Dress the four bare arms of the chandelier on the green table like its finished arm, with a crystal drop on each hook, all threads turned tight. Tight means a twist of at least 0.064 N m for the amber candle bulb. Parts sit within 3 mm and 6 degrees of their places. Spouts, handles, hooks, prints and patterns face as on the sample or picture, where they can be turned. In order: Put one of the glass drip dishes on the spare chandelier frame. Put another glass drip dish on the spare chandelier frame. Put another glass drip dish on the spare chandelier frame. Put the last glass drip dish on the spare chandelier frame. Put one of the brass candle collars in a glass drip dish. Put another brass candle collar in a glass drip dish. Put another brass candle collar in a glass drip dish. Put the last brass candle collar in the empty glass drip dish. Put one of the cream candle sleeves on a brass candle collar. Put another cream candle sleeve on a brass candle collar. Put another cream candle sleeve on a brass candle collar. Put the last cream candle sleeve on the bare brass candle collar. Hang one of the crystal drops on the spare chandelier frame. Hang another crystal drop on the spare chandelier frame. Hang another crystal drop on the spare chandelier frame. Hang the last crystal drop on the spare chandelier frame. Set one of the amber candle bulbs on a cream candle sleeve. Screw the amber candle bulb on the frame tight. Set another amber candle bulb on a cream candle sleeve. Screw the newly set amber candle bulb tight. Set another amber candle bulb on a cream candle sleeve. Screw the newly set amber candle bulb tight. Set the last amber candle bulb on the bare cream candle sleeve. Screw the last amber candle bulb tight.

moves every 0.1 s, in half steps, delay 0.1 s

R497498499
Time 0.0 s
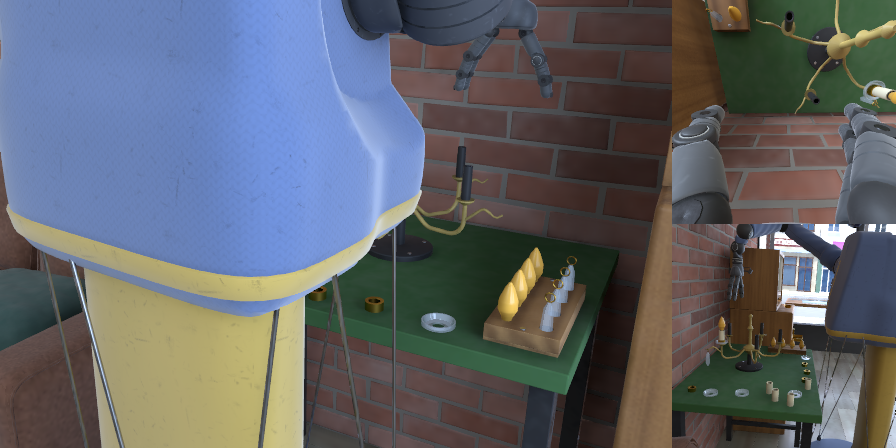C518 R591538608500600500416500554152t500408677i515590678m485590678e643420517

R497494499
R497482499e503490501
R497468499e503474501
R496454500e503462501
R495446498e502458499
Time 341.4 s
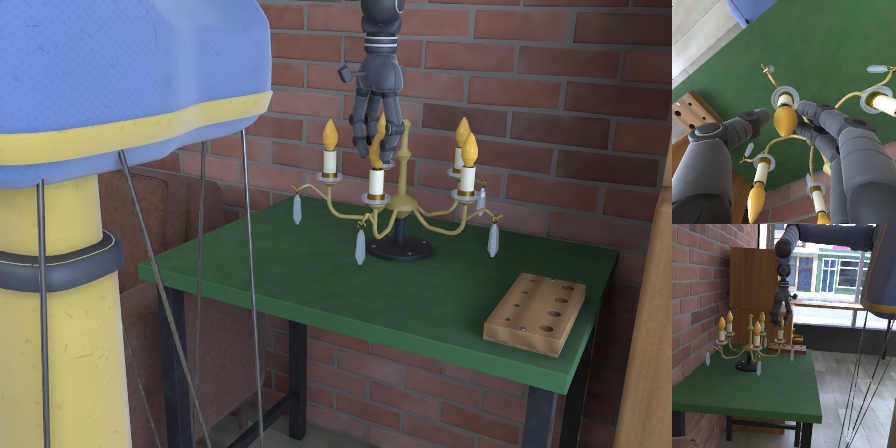C518 R525565566501600499449501586034t500471677i515527678m485527678e607438514

R500498500500406500500
R500498500498406501500
R497498499498404501500e502492495
R498496501500404500500
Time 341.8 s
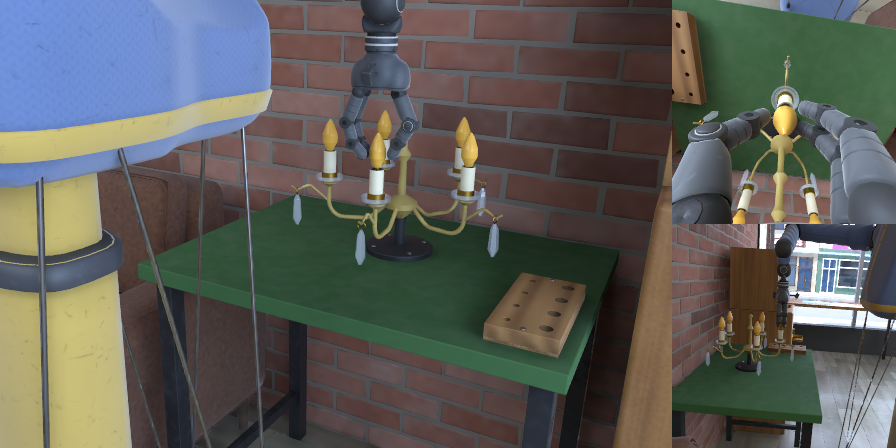C518 R525565567501600499406502533035t500471677i515528678m485528678e606436514

R498496501500404500500e497488499
R497496502498402501500
R497498502498400501500e497490502
R497500502498400501500
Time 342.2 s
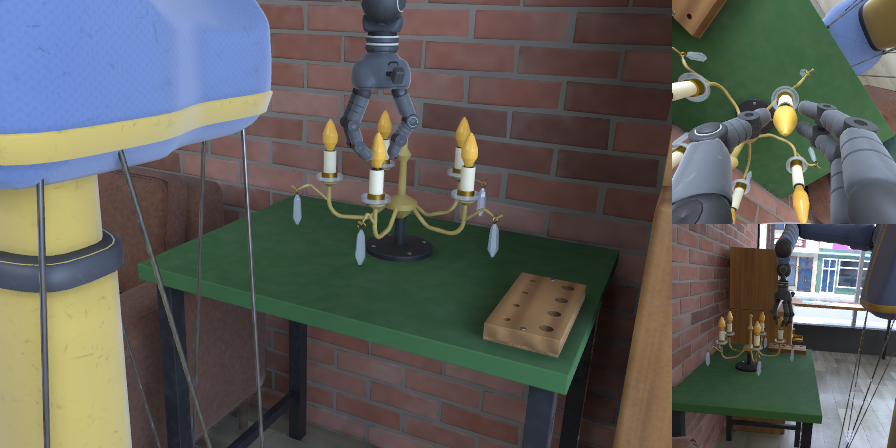C518 R525564567501600499407501463035t500471677i515528678m485528678e605433515

R498498501500400500500e497490499
R497498499500400500500
R496496500498400501500e497488502
R496496500498400501500
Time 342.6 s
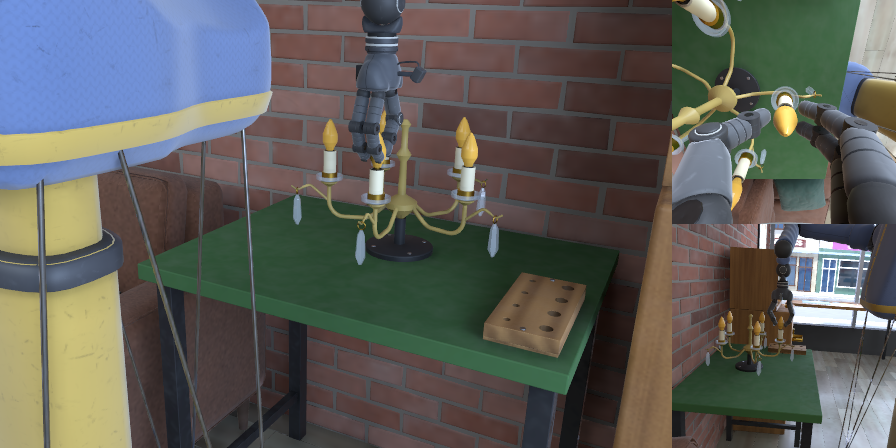C518 R526565567502600499456500410035t500471677i515528678m485528678e604430516

R497496502498400501500e499488498
R496498500498402501500
R496498500498402501500e497488502
R495498498500400500500
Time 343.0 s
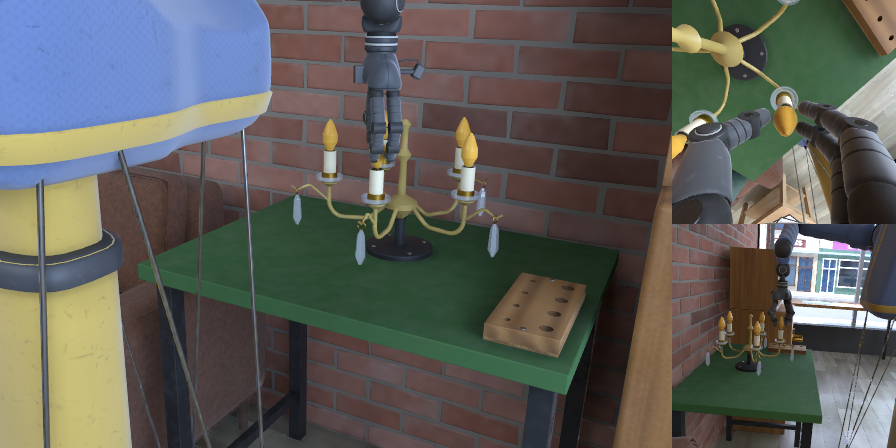C518 R525565568502600499527498404035t500471677i515528678m485528678e603427518

R495498498501398502500e498488497
R495498498498400501500
R495496498498400501500
R496496500498400501500e499486498
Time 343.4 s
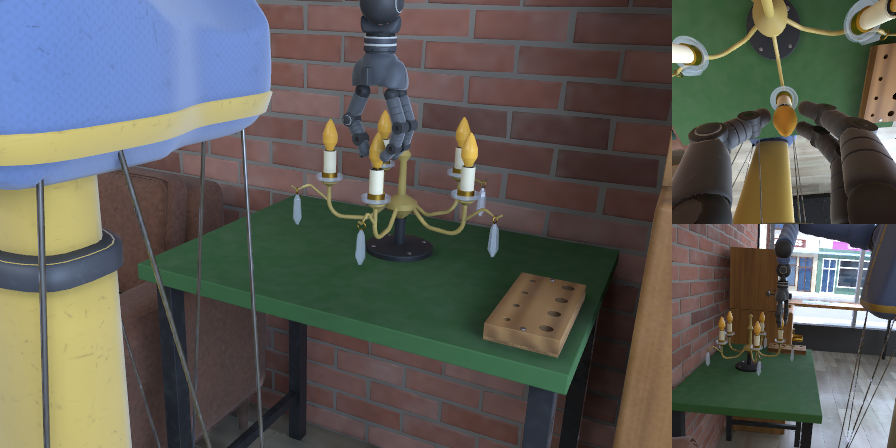C518 R525565567502600499585498447035t500471677i515528678m485528678e601424519

R497498499498400501500
R496498498498408501500
R494498497498424501500e501490497
R496498498500448500500
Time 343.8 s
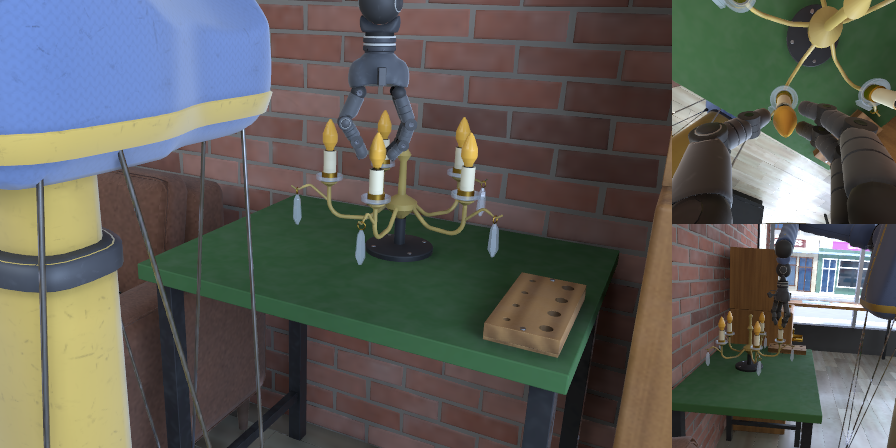C518 R525565567502600499599498515035t500471677i515528678m485528678e600422520

R497496499500476500500
hold
hold
hold
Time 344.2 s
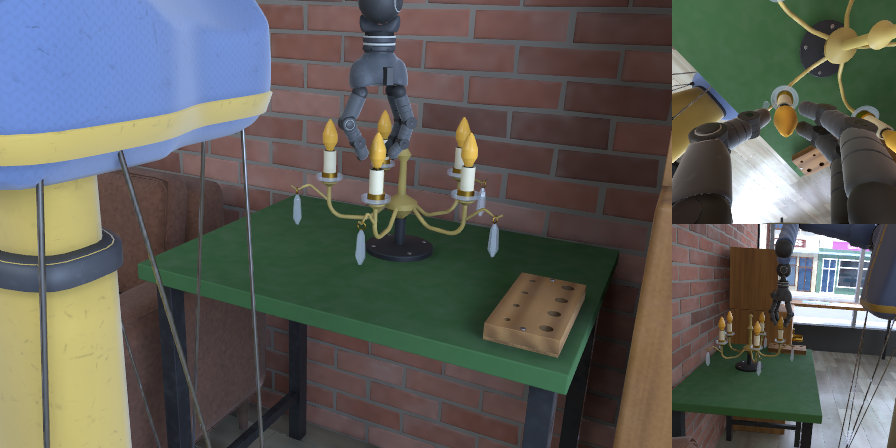C518 R524564567502600499593499538035t500471677i515528678m485528678e599420520

R497498499500502500500t500505500i500496500m500495500
R497498499500506500500
R496498500500512500500t500505500i500496500
R496498500502518499500t500505500i500496500m500495500
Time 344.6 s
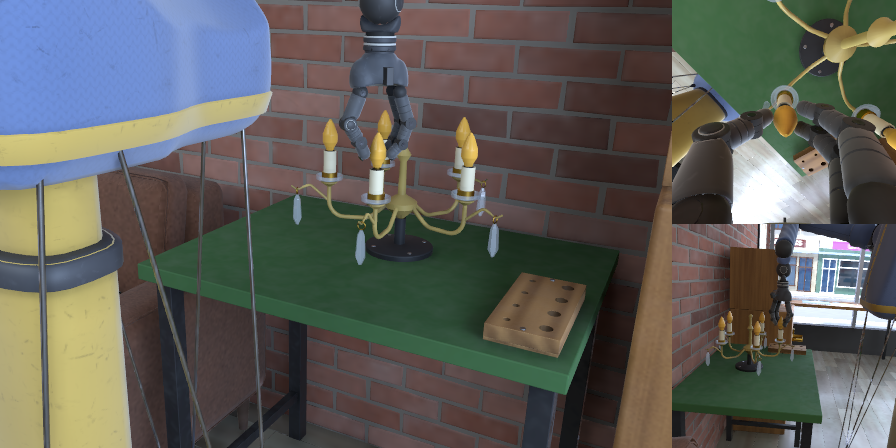C518 R524565567501600499594499535027t500475677i515525678m485524678e600420520

R497498499502534499500t500505500i500496500m500499500
R498498501500554500500t500501500i500496501m500501500
R498498501500576500500t500500499i500496500e506512494
R498500501501590497500t500504498i500500499m500497499
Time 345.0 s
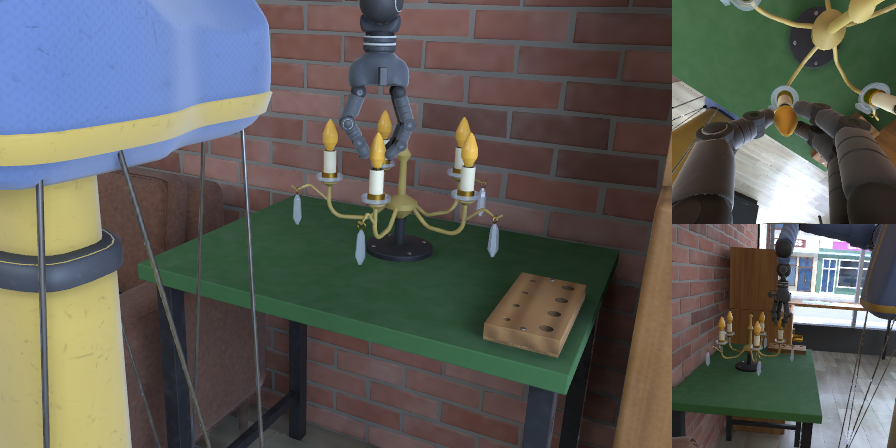C518 R524565567501600499600499505024t500476677i515521678m485524678e600422519

R498500501501596497500t500508498i500498499m500494499
R498498501502596499500t500511497i500496498m500492498e510518490
R500498500502598499500i500494498
R499498498502598499500t500510497e511514487
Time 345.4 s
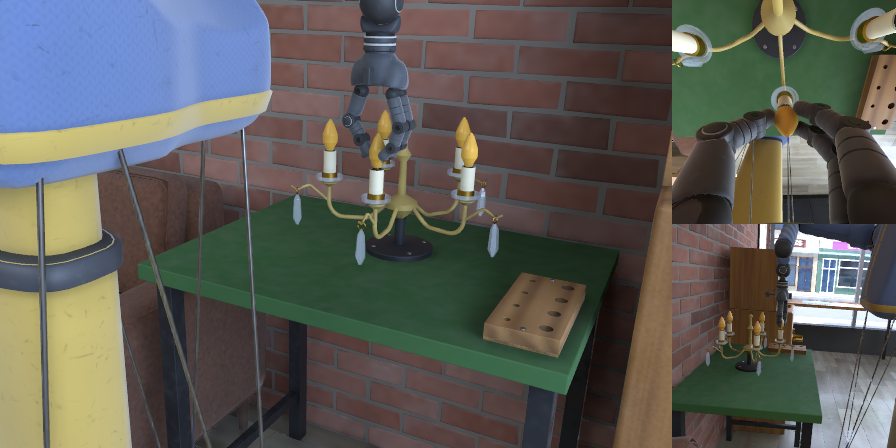C518 R525565568501600499580499440022t500478677i515521678m485523678e601424519

R501498497501598497500m500492498
R499498498501596497500
R498498497502596499500m500493498e508516491
R498498497502598499500
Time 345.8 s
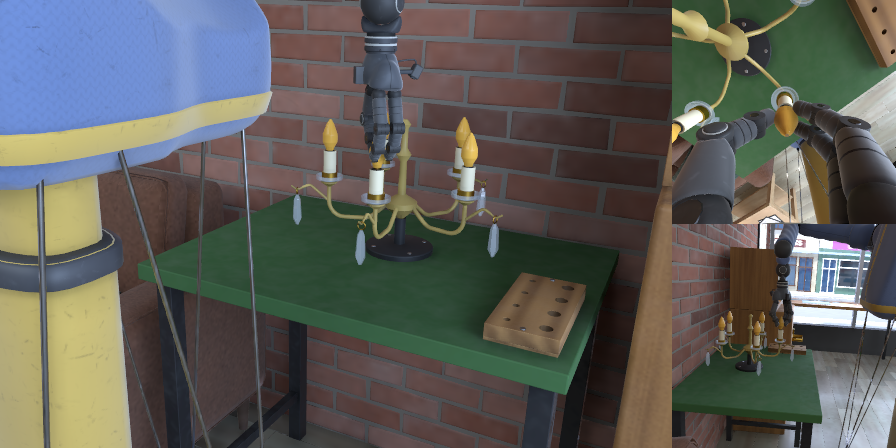C518 R525565568502600499521499402021t500478677i515521677m485523678e603428517

R498498497502598499500
R498498497499598498500e506516494
R497498495499598498500
R495498496502596499500e505514493
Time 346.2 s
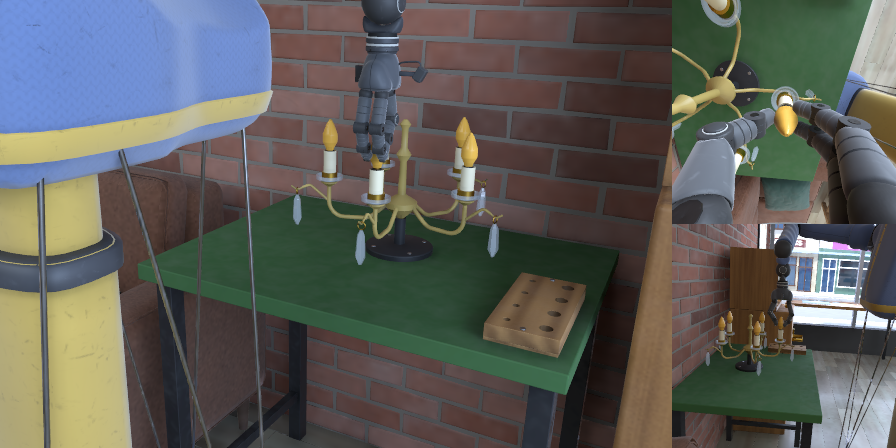C518 R526565567501600499451500413021t500478677i515520677m485522678e604430516

R495498496502596499500
R495498496502598499500
R494498497501598497500e508514493
R494498497501596497500
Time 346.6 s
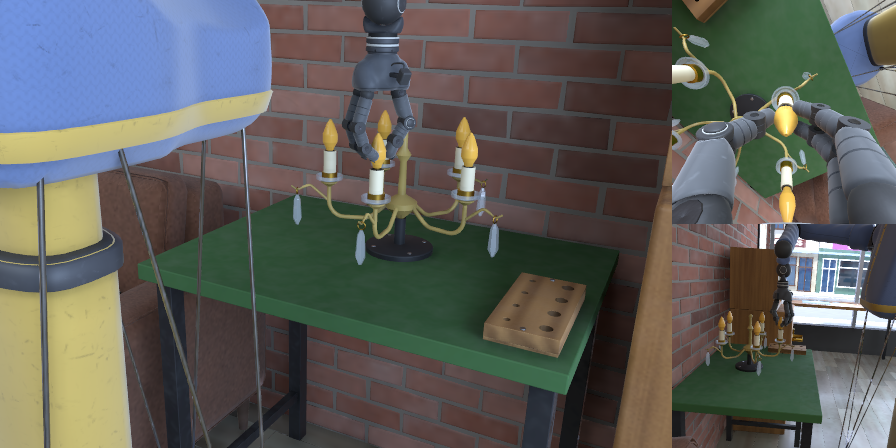C518 R526565567501600500406501466021t500478677i515520677m485522678e606433515

R495498498500596500500e505512493
R495498498500598500500
R495498498502598499500
R493498499502596499500e507514492
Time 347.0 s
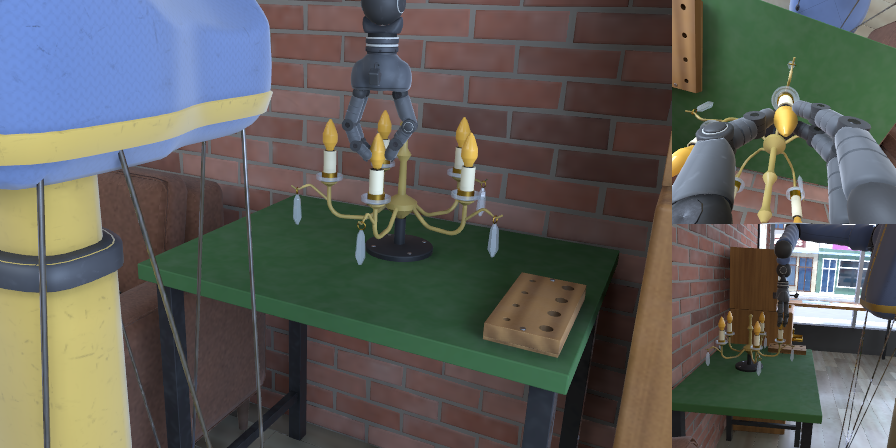C518 R525565567501600499407502536021t500477677i515520677m485522678e606435514

R493498499502596499500
R493498499501598497500
R494498501501598497500e505512497
R494498501502598499500
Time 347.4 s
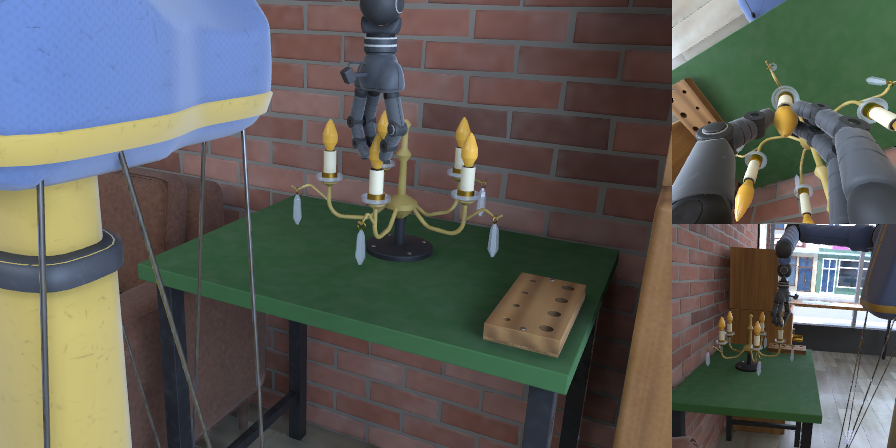C518 R525565566502600499453502588021t500477677i515520677m485522678e607438514

R494498501502588499500e507510492
R496498500500570500500
R497498502500546500500
hold
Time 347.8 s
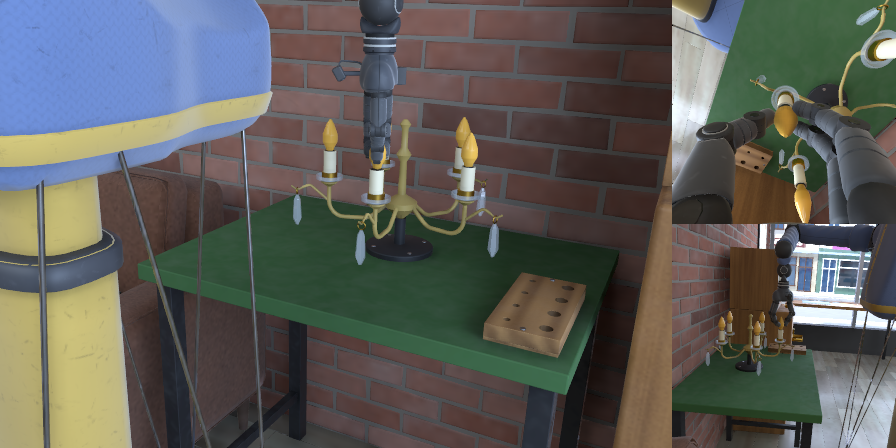C518 R525565567501600499509501600021t500478677i515520677m485522678e607440514

hold
Ri500496499
Rt500505499i500498500m500497499
R496498500500496500500t500499500i500501500m500501500
R497498499500486500500t500498500i500502500m500502500
R497498499500472500500t500497500i500503500m500503500
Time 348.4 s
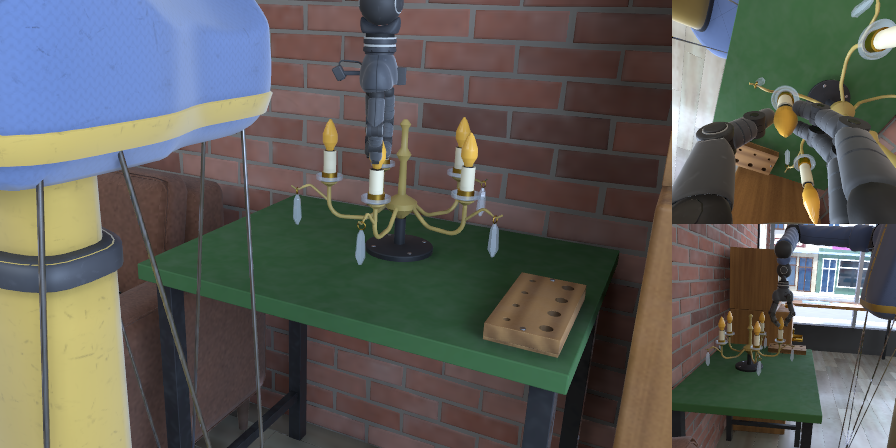C518 R525565567501600499513501599023t500477677i515521678m485523678e607441514

R497498499500450500500t500497500i500504500m500504500e501494497
R497498499500430500500t500494499i500505500m500505500
R499498498500414500500t500496499m500503500e502490495
R499498498498404501500
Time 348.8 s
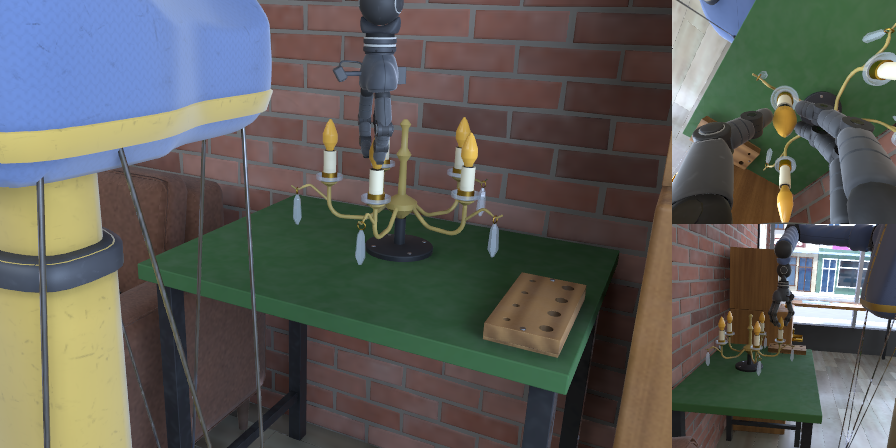C518 R525565567502600499479501598031t500473677i515525678m485527678e607439514

R500496500498400501500i500502501e500490496
R500496500498400501500
R497498499498402501500e501490497
R497498499498402501500
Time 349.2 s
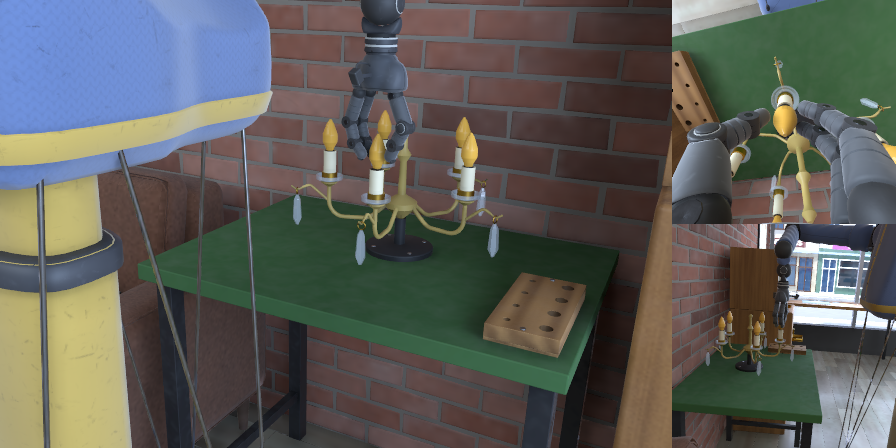C518 R525565567501600499420502560036t500470676i515528678m485528678e606437514

R498498501500400500500e499488498
R498498501500400500500
R498496501498400501500
R498496501498402501500e499490498
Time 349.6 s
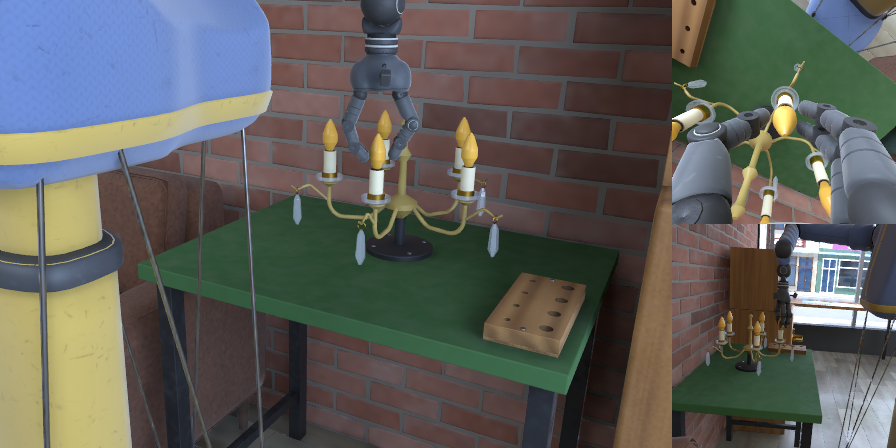C518 R525565567502600499400502492036t500470676i515528678m485528678e606434515

R498498501500402500500
R497498502500400500500e499488498
R497498502498400501500
R497496502498400501500e499488498
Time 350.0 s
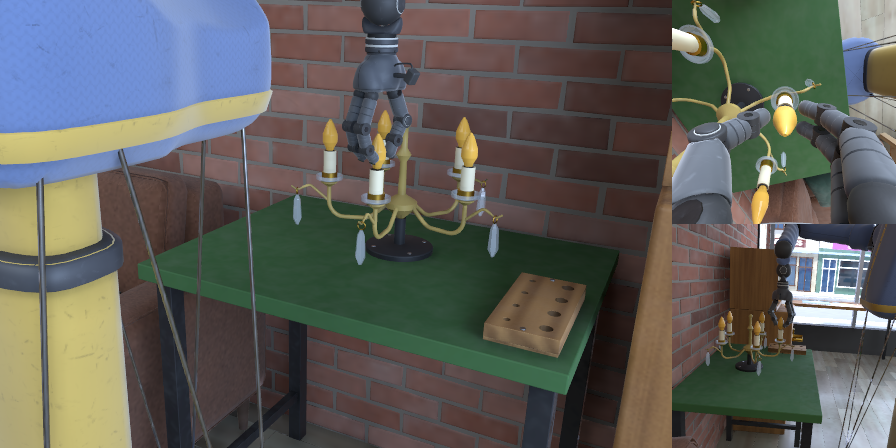C518 R525565567502600500431501428036t500470676i515528678m485528678e605432516

R496496500498402501500
R496498500498402501500e498488501
R496498500498400501500
R496498500500400500500e499488498
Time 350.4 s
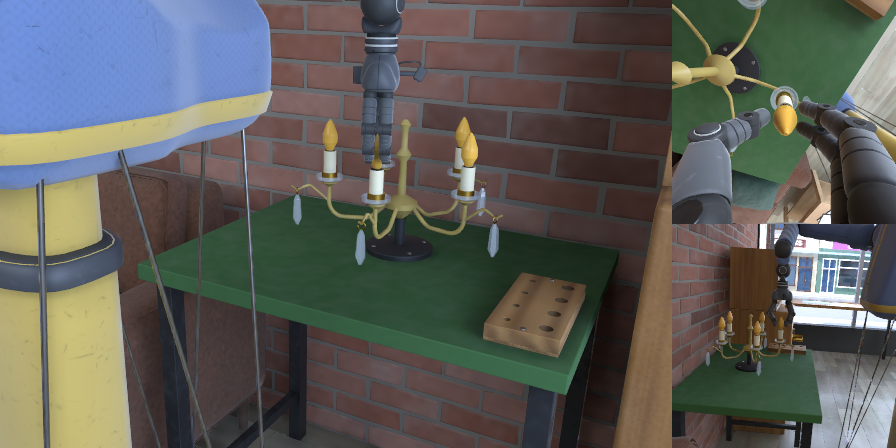C518 R525565567502600499496499400036t500470676i515528678m485528678e603429517

R495498498500400500500
R495496498498400501500e499488498
R496496500498402501500
R496498500498402501500e497488502
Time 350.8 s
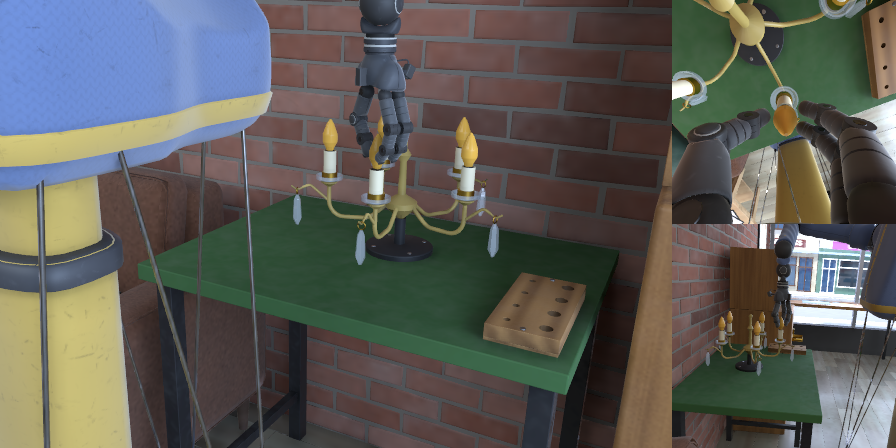C518 R525565568502600499564498424036t500470676i515528678m485528678e602426518

R495498498498400501500
R495498498498400501500e499484498
R496498498498402501500
R496496498498416501500
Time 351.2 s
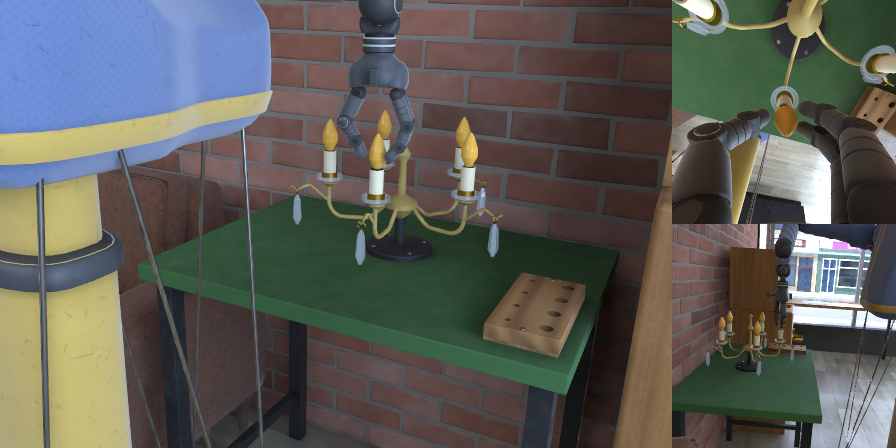C518 R524565568502600499599498486036t500470676i515528678m485528678e600423520

R496496498500432500500e501492497
R497498499500460500500
R497498499500484500500
hold
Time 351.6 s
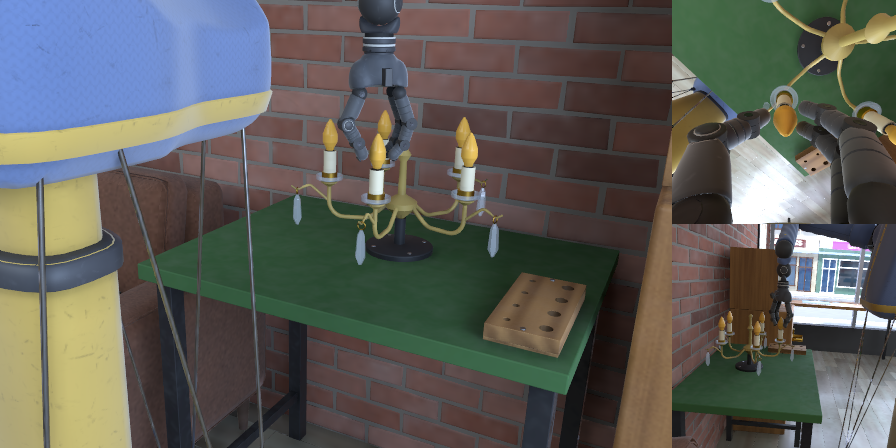C518 R524565567502600499594498535036t500470676i515528678m485528678e599420520

R497498499
Rt500502500i500497500m500497500
R497498499500504500500t500505500i500494500m500495500
R497498499500506500500m500495500
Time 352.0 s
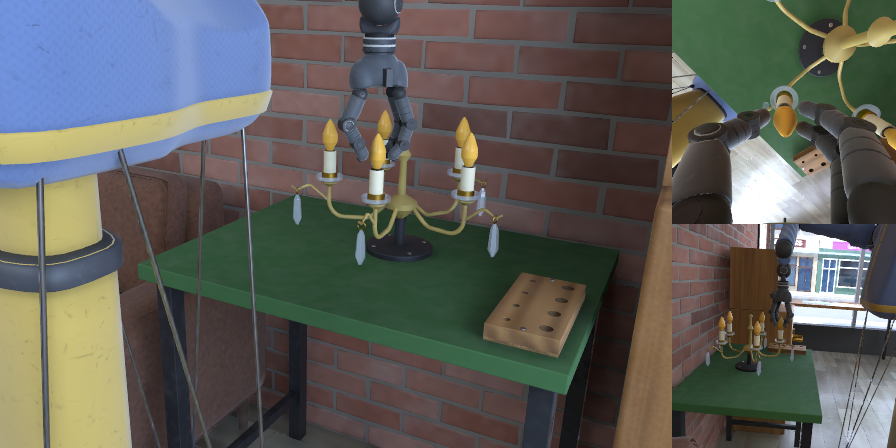C518 R524565567502600499593499536034t500471676i515527678m485527678e599421520

R497498499500510500500t500505500i500494500m500495500
R496498500500516500500t500505500i500494500m500495500
R496498500500530500500t500500501i500494500m500495500
R497498499502550499500t500501499i500498499m500498499e507508492
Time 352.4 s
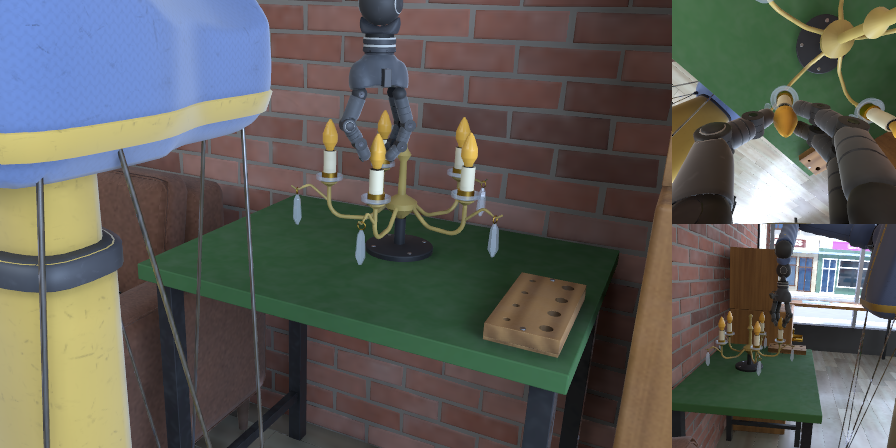C518 R524565567501600499597499526023t500476677i515521679m485523679e600421520

R498498501502572499500t500505498i500496498m500496498
R497498502502586499500t500510496i500494497m500493497
R498498501502594499500t500511496i500492497m500492497e508516493
R498496501502598499500
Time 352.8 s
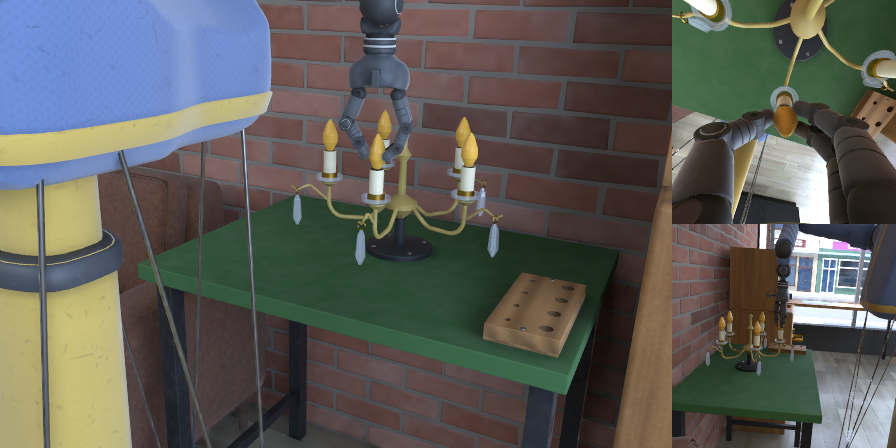C518 R525565568501600500596499473022t500477676i515520678m485522678e601424519

R498496501502598499500
R499496498502598499500e509516488
R499496498502598499500
R497496499499598498500
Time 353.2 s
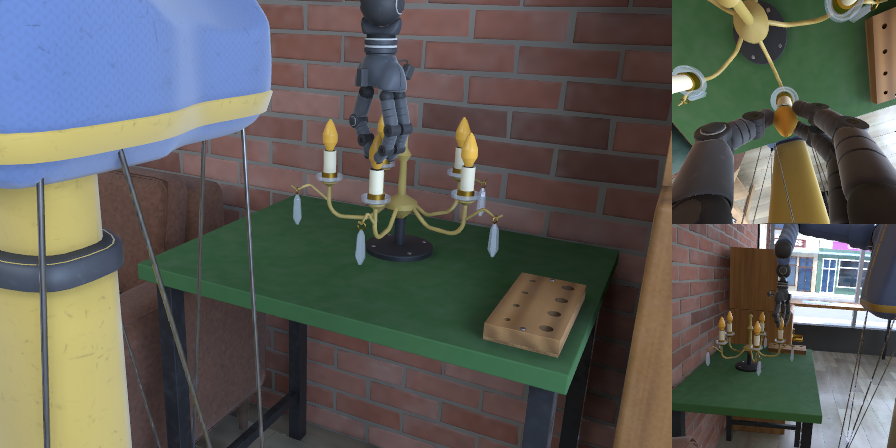C518 R525565568501600500554499416021t500477676i515520678m485521678e602426518

R499496498499596498500e508514493
R499496498502596499500
R498496497502598499500e507512489
R498496497502598499500
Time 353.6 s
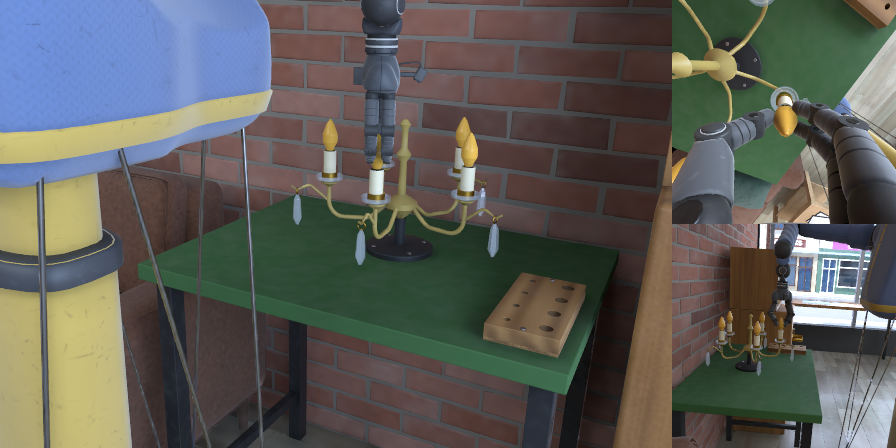C518 R525566567501600499486500401021t500477676i515519678m485521678e604429517

R496496498501598497500
R496496498501598497500e506514494
R496496498502598499500
R496496498502596499500e507514489
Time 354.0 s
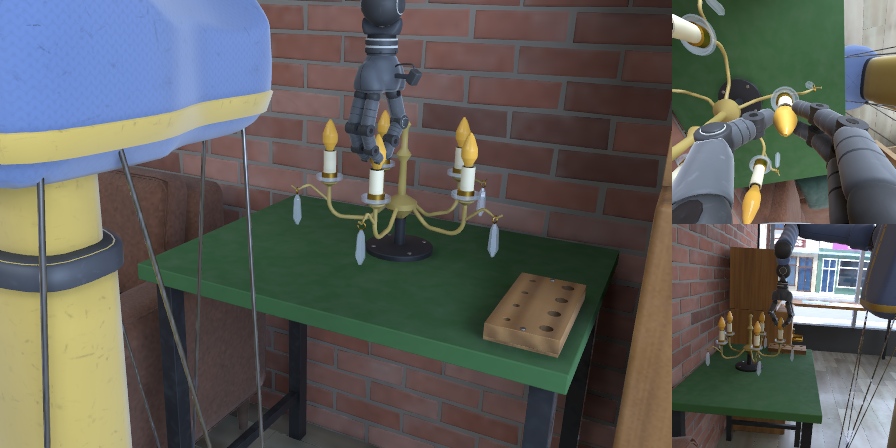C518 R526566567502600499424501435021t500477676i515519678m485521678e605432516

R496496498502596499500
R496496498501594497500e506512494
R496496498502592499500
R495496498502586499500e505510493
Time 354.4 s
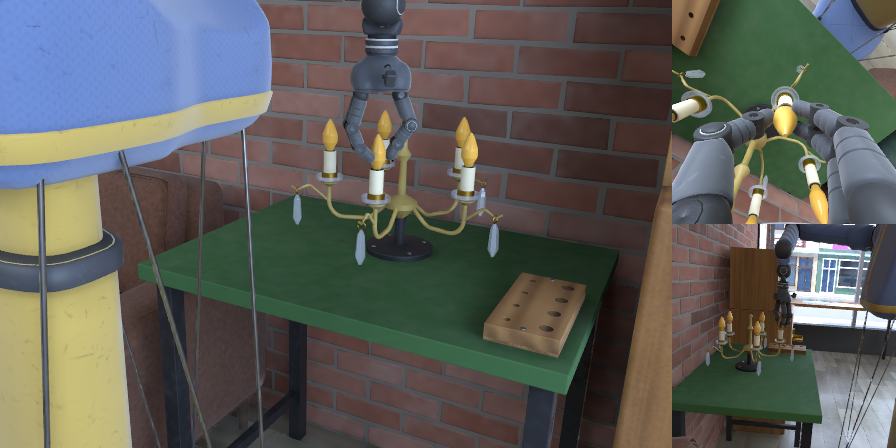C518 R525566567502600499400502498021t500477676i515519678m485521678e606435515

R496496498500578500500
R495496498499572498500
R496496500501568497500e502508499
R497498502502564499500
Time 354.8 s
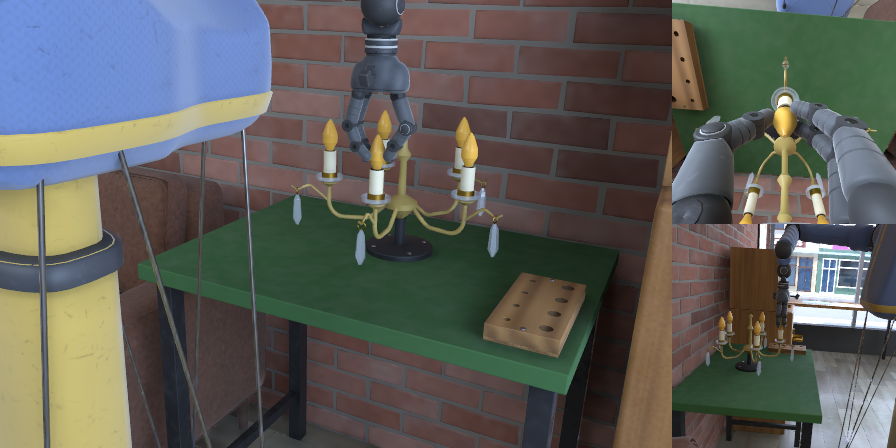C518 R525566566502600499414502552020t500477676i515517677m485522678e606437514

R497498502502558499500i500497499m500490497
R499496503500544500500
R499498503500528500500
R499498503500520500500e503498494
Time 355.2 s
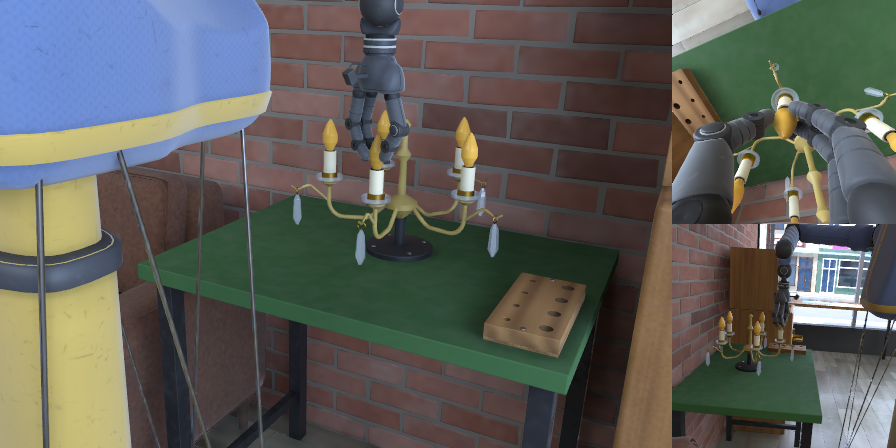C518 R524566566501600499438502579020t500477676i515515677m485523678e607439514

R499498503502518499500i500501500m500489497
R501498502501518497500
R497498499500496500500
hold
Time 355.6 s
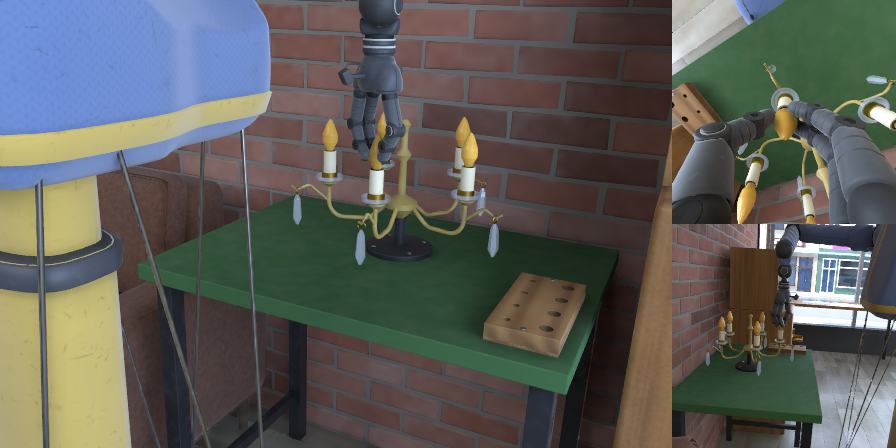C518 R524566566502600499448502585019t500478676i515514676m485524678e606438515

hold
hold
hold
R498498501500508500500
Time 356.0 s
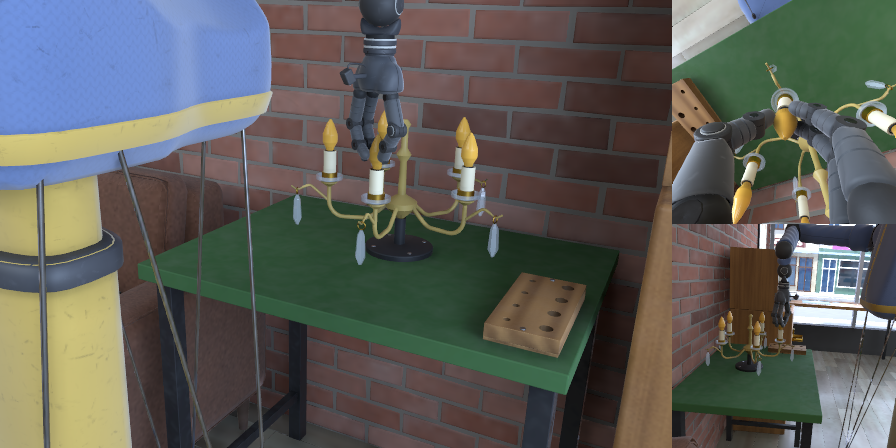C518 R524566566501600499444501583019t500478676i515515677m485523678e607439514

R497498499500518500500
R497498499499524498500
R498498501499524498500m500487496
R498498501500522500500
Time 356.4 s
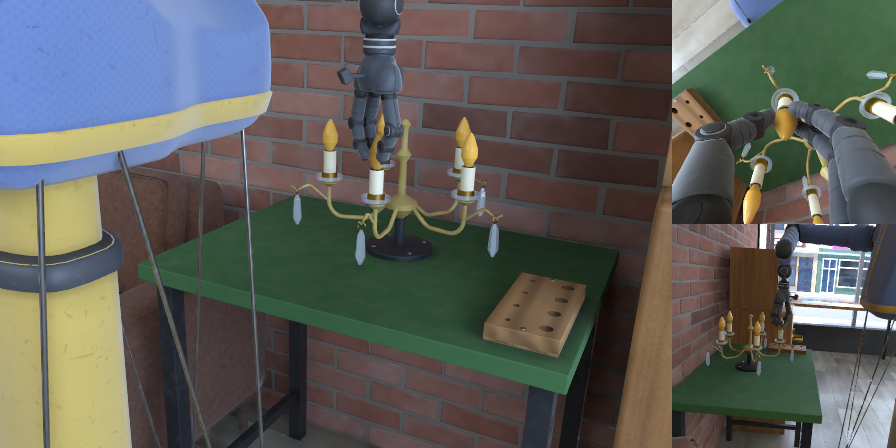C518 R524566566501600499454501589020t500478676i515515677m485524678e607439514

R497498499500520500500
hold
hold
hold
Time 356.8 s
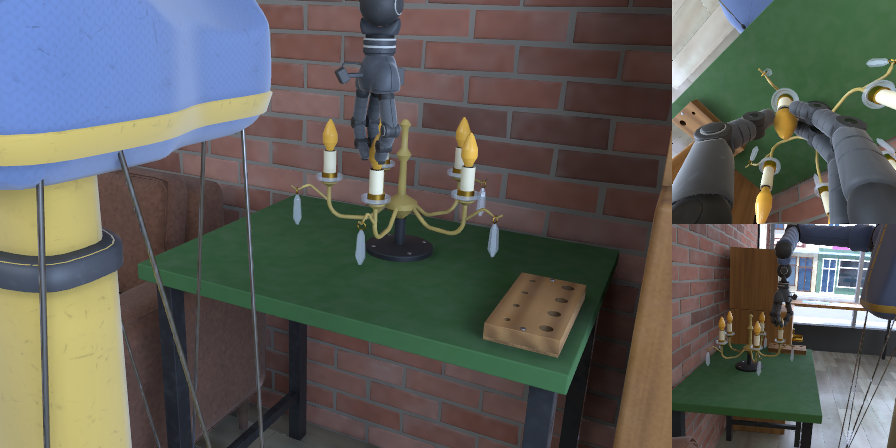C518 R524566566501600499464501593020t500478676i515516677m485524678e607440514

Rt500505499m500493498
R497494499t500501500m500499500
R497484499t500498500i500502500m500501500e500486496
R497470499t500497500i500503500m500502500
R497444499t500496500i500504500m500503500
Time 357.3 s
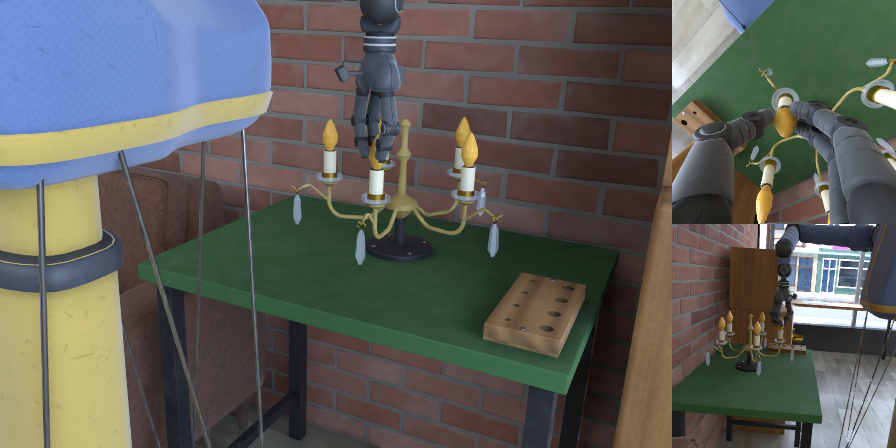C518 R524564566501600499464501593023t500476676i515518677m485526679e607439514

R497424499t500492500i500512500m500507499e502446478
R500420496i500512501e495416475
R507430487t500495500e496420468
R523448464i500505501m500501500e516450438
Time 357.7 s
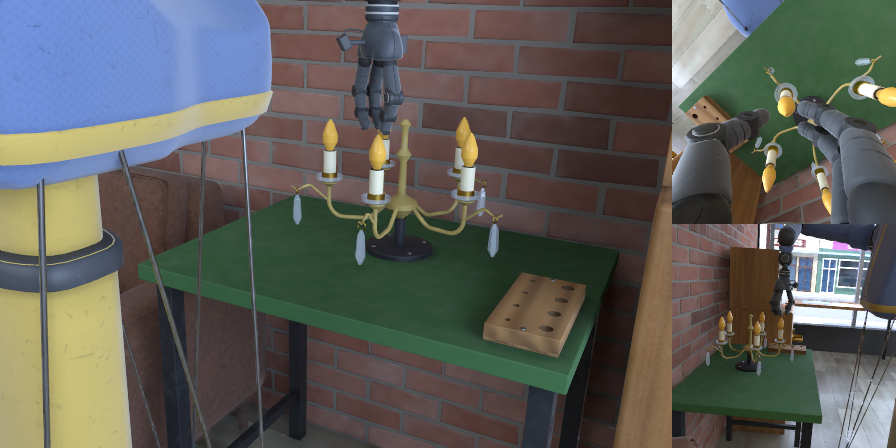C518 R525549565501600499464501593039t500469676i515528677m485531678e606426511

R544462443e535478407
R559472425t500499500e544496383
R565478415500502500500e543502370
R561482417e537508371
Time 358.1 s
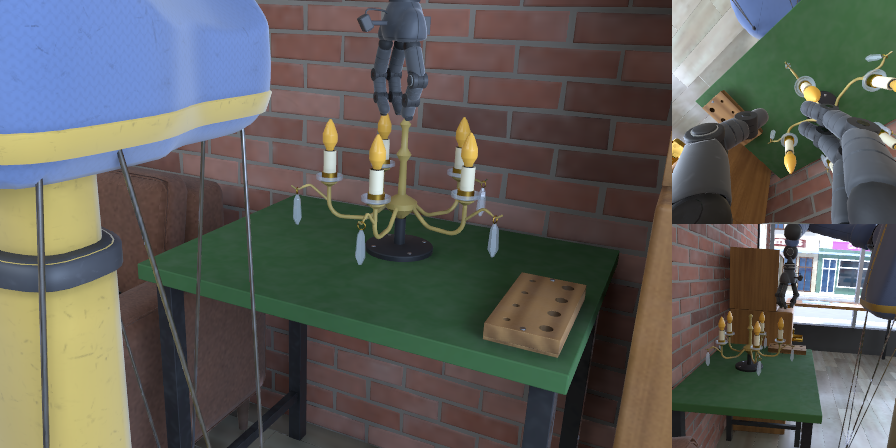C518 R535542553501600500464501593042t500467676i515531678m485532678e611419493

R553486427e531512379
R541496442e525518401
R529506458e519520427
R515514478499500498500e513522458
